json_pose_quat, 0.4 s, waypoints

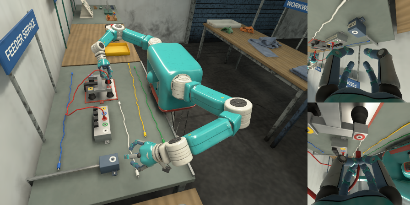R 412 -75 146, -19 70 -69, -81 28 51, 1, tips 0 -5 116, 4 0 116, 0 10 121, -11 0 121. L 356 563 193, 59 -49 -64, 4 81 -58, 37, tips 0 25 123, 25 0 123, 0 -25 123, -25 0 123. Base. Camera 416 953 782, -24 -74 -63, -97 25 7
{"right": {"position": [0.412, -0.075, 0.146], "rotation": [0.104, -0.464, 0.792, 0.382], "gripper": 0.001, "thumb": [0.000, -0.005, 0.116], "index": [0.004, 0.000, 0.116], "middle": [0.000, 0.010, 0.121], "ring": [-0.011, 0.000, 0.121]}, "left": {"position": [0.356, 0.563, 0.193], "rotation": [0.301, -0.077, 0.903, -0.297], "gripper": 0.037, "thumb": [0.000, 0.025, 0.123], "index": [0.025, 0.000, 0.123], "middle": [0.000, -0.025, 0.123], "ring": [-0.025, 0.000, 0.123]}, "base": [0.000, 0.000, 0.000]}

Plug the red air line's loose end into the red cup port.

{"right": {"gripper": 0.000, "thumb": [0.000, 0.013, 0.101], "index": [-0.024, 0.000, 0.089], "middle": [0.000, -0.025, 0.086], "ring": [0.025, 0.000, 0.086]}, "left": {"thumb": [0.000, 0.026, 0.123], "ring": [-0.026, 0.000, 0.123]}}
